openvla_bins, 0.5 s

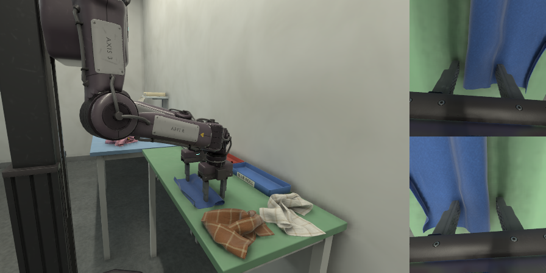R 33 206 728, -4 98 21, 90 -6 43, 54. L -42 171 885, -3 98 21, -90 6 -43, 54. Base. Camera 365, 3 -98 -21

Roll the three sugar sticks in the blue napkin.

126 128 127 128 128 128 76 126 128 127 128 128 128 77 128 128 128
